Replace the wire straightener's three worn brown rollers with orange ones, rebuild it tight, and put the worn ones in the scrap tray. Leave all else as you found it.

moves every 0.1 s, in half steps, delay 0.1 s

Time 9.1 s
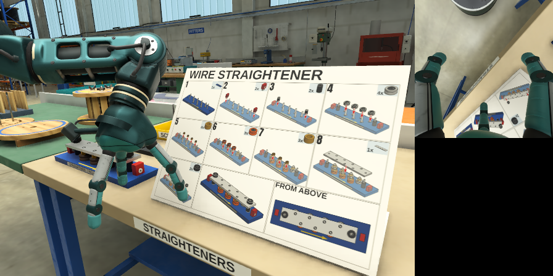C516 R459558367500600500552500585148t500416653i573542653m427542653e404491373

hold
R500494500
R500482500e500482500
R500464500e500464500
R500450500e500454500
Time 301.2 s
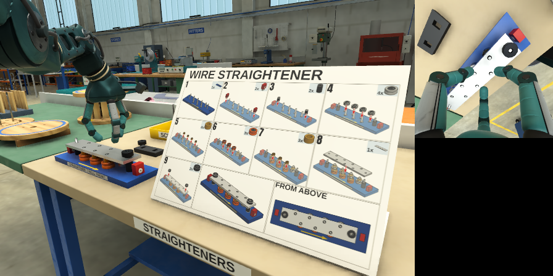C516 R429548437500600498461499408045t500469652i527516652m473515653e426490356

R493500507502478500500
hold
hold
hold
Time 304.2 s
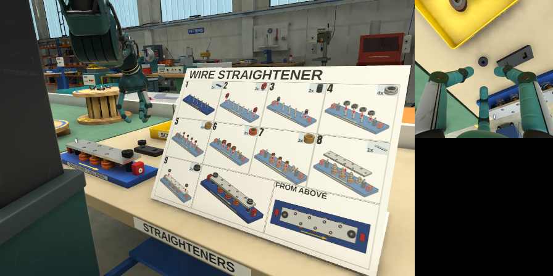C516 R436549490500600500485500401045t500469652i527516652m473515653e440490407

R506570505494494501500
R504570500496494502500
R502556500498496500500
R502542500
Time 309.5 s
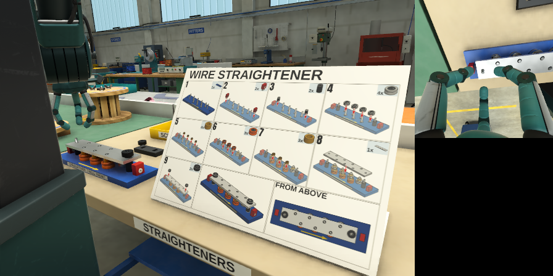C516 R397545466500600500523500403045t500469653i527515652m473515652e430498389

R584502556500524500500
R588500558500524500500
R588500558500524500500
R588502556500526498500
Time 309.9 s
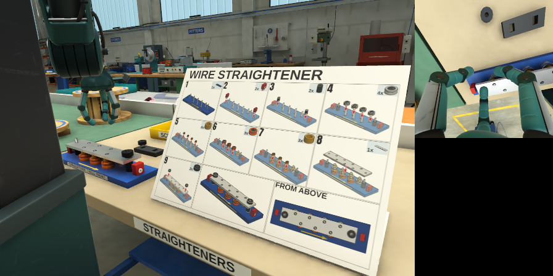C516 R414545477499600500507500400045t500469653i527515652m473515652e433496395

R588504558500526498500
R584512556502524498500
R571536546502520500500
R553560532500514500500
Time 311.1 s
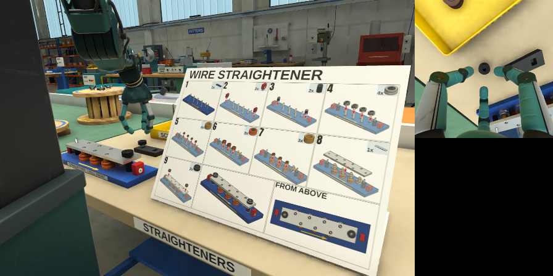C516 R437558491500600500484500401045t500469653i527515652m473515652e440489409

R500522498494492501500
R502534496494492501500
R502540498496494502500
R502540498
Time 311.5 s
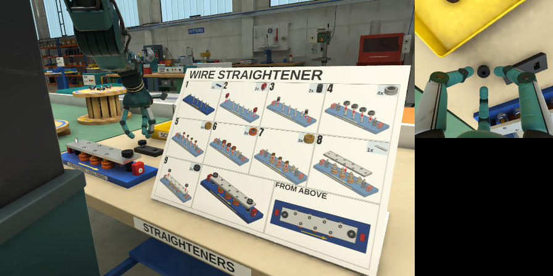C516 R437564491500600497489497401045t500469653i527515652m473515652e440487412

R500530500
R500516500500500500500
hold
hold
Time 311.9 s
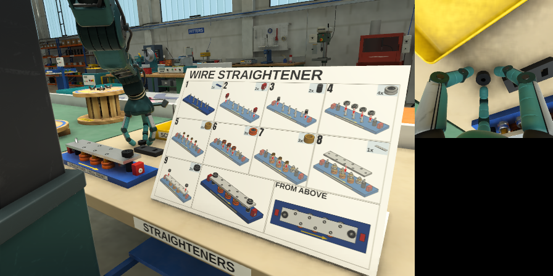C516 R438569491499600496489496401045t500469653i527515652m473515652e440484415

hold
Rt500506500i496498500m504498500
hold
Rt500506500i496498500m504498500
Rt500506500i496497500m504497500
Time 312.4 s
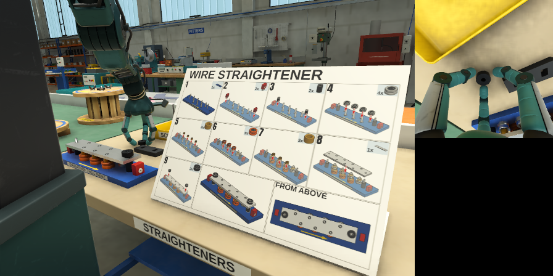C516 R438569491499600496489496401037t500474653i524514652m476514652e440484415

Rt500506500i496497500m504497500
Rt500506500i496497500m504497500
Rt500506500i496497500m505497500
R500498500t500500499i496497500m500500499
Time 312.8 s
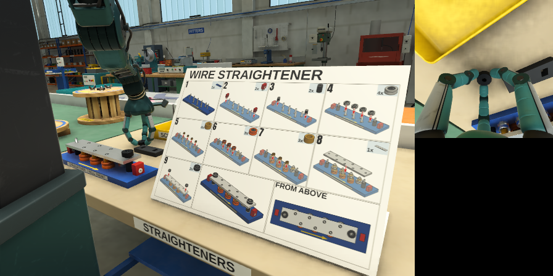C516 R438569491499600496489496401027t500480653i519511653m480512653e440484415

R500486500t500503499i498499499m503499499
R498468498t500509496i491495495m510494495
R494440497t500515493i485491491m518490491
R487418492500496500500t500513494i486492493m516490492
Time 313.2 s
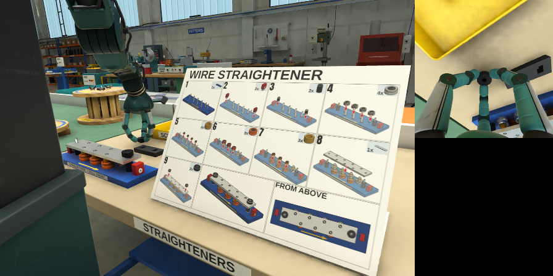C516 R437564491499600496489496401024t500481653i518510652m481511653e440485413

R472412483500492500500t500514493i485491492m518490491
R455422469498488500500t500515493i483490491m519489490
R434444458498484500500t500517492i481489489m521488488
R421464453498480500500
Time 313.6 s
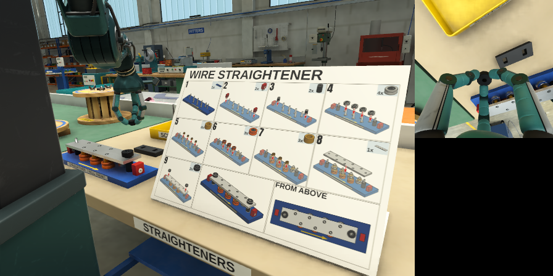C516 R431548486500600496495496400023t500482652i517510652m481511652e439490406

R415484446498480500500
R413496446498480500500
R413500446498478500500
R413500446500478500500t500514493i484491491m518489490
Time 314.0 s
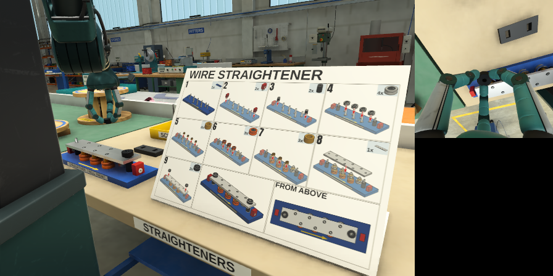C516 R414545476501600496510496401023t500482652i517510652m481511652e434494399

R417500447500478502500t500512495i487493494m515491493
R425500451500480502500
R442500463498486502500t500513494i486492493m516490492
R462500478498492500500t500512494m515491492
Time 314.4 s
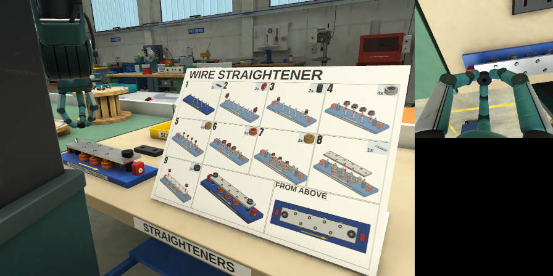C516 R397545465501600496524496403024t500482653i517510652m481511652e429497392

R481500490500496500500
hold
R500500500500500502500
hold
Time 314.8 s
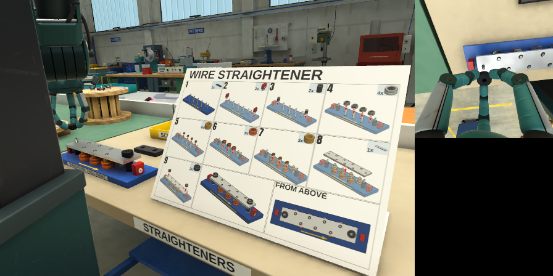C516 R394545463501600496527496404023t500482652i517510652m481511652e428497391

hold
R500506500
R502516502500498500500
R502526502
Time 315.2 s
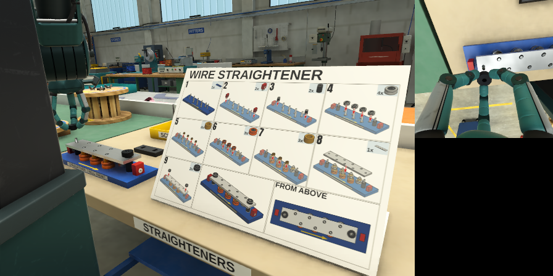C516 R394546464501600496527496404023t500482652i517510652m481511652e428497391

R502530502500498500500
R500524500
R500514500
R500510500
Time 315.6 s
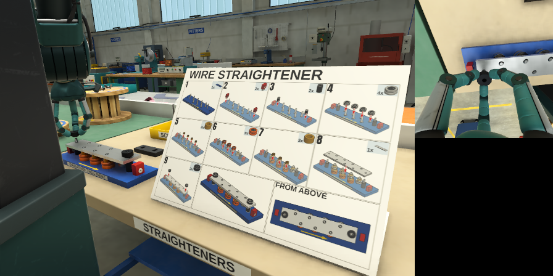C516 R394551464501600496528496404023t500482652i517510652m481511652e428497391

R500512500
R500514500
R500514500
R500508500
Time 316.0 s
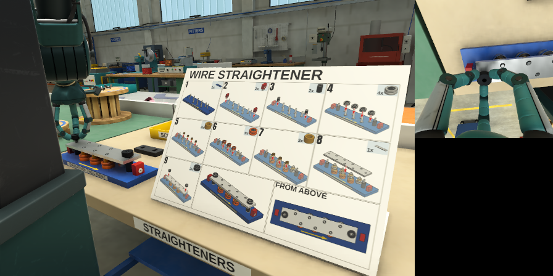C516 R394554464501600496528496404023t500482652i517510652m481511652e428497391

Rt500513495m516490492
R500500500t500512495m515490492
Rm515490492
R500500500500504500500t500514494i484491492m517489491
R500500500500520500500t500517492i481489489m520487488
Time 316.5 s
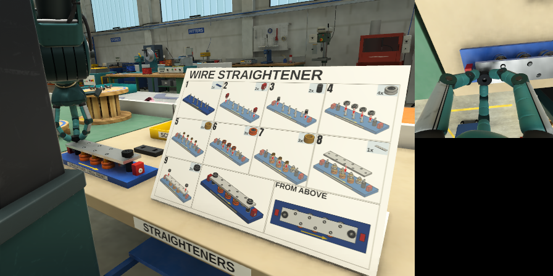C516 R394554464501600496528496404023t500482653i517510652m481511652e428497391

R502500500500544500500i480489489m521487488
R502502498498576498500m521487488
R502502498498604498500m521487488
R502502498500618500500t500518491i479488488m522486487
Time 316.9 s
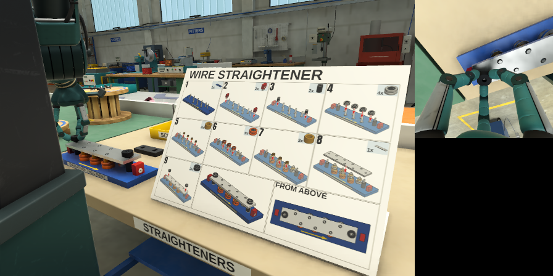C516 R394554464500600495490495401023t500482652i517510652m481511652e427496391

R502500496500622500500t500521489i476487485m525484484
R500500496500624500500t500523488i474485483m528483482
R500502498498624498500t500524487i473485482m529482481
R498500498498624500500m529482481
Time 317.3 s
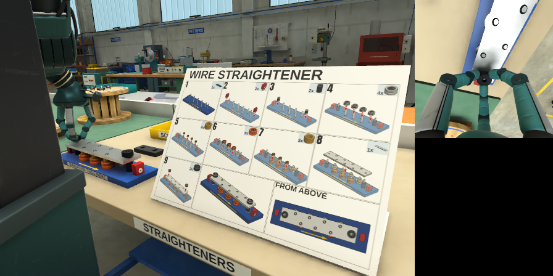C516 R394554463496600498418495443022t500482652i517510652m481511652e419491398

R498500496500622500500m528482481
R498500498500622500500m528482481
R498500498498622500500i473485482m529482481
R496500498498622500500i473485482m529482481
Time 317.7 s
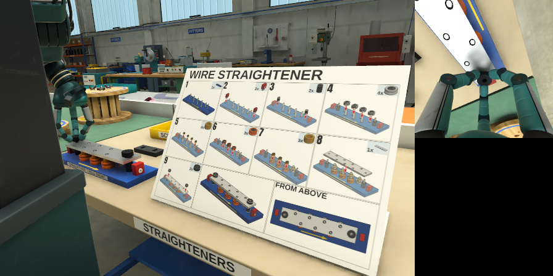C516 R394554463496600502403495525022t500483652i517510652m481511652e413481410

R496500500498622500500i473485482m529482481
R498500500500622502500i473485482m529482481
R498500500500624502500i473485482m529482481
R498502502500624502500m529482481
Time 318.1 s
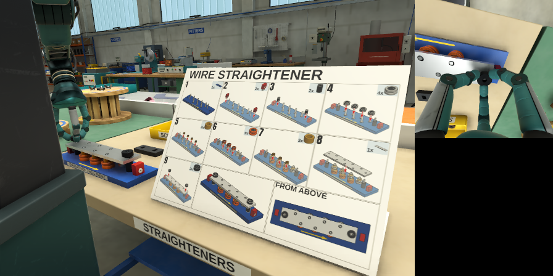C516 R394554463498600504456495590022t500483652i517510652m481511652e413469422

R498502502500624502500m529482480
R498502502500622500500i473485482m529482481
R498502504500622500500i472485482m529482481
R500502504502622500500i472485481m529482480
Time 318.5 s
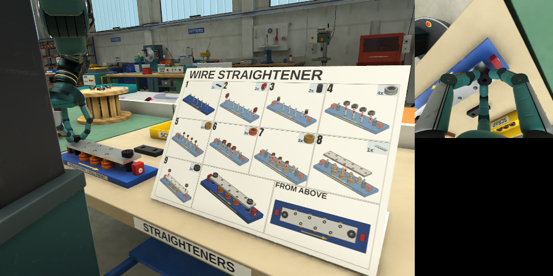C516 R393554463503600504540496592022t500483652i517510652m481511652e421476419

R500502504502624502500i472485482m529482481
R502502504502624502500i472485482m529482480
R502502504502624500500i472485482m529482481
R502502502502622500500t499523487i472485481m529482480
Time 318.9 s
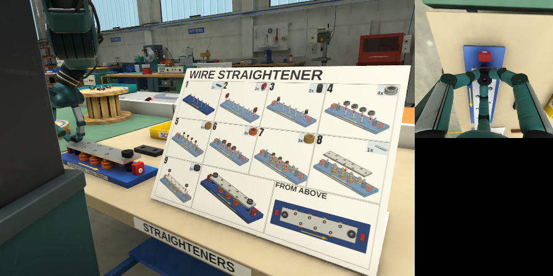C516 R393554463504600501596496529022t500483652i517510652m481511652e428488408

R504502502502622500500i472485481m529482480
R504502500502622500500i472485481m529482480
R504502500502618498500i472485481m529482480
R504502500502594498500i472485481m529482480
